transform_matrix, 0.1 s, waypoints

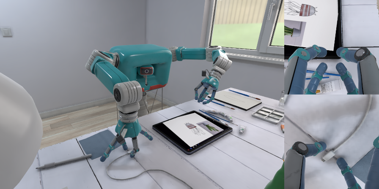R 630 -453 13, 0 -1 -100, -100 -2 0, 29, tips 0 -21 123, 95 0 110, 0 22 123, -96 0 108. L 572 -4 77, -1 -62 -79, -72 -54 43, 27, tips 0 20 123, 20 0 123, 0 -20 123, -20 0 123. Camera 1047 -682 403, -77 53 -36, 56 83 0
right matrix: 0.017 -1.000 0.001 0.630 -1.000 -0.017 -0.012 -0.453 0.012 0.000 -1.000 0.013; gripper: 0.029; thumb: 0.000 -0.021 0.123; index: 0.095 0.000 0.110; middle: 0.000 0.022 0.123; ring: -0.096 0.000 0.108
left matrix: 0.693 -0.721 -0.005 0.572 -0.569 -0.543 -0.618 -0.004 0.443 0.431 -0.786 0.077; gripper: 0.027; thumb: 0.000 0.020 0.123; index: 0.020 0.000 0.123; middle: 0.000 -0.020 0.123; ring: -0.020 0.000 0.123

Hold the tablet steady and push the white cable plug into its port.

right matrix: 0.016 -1.000 0.002 0.631 -1.000 -0.016 -0.003 -0.453 0.003 -0.002 -1.000 0.013; gripper: 0.018; thumb: 0.000 -0.016 0.123; index: 0.096 0.000 0.108; middle: 0.000 0.017 0.123; ring: -0.097 0.000 0.108
left matrix: 0.698 -0.716 0.002 0.572 -0.562 -0.549 -0.618 -0.004 0.444 0.430 -0.786 0.077
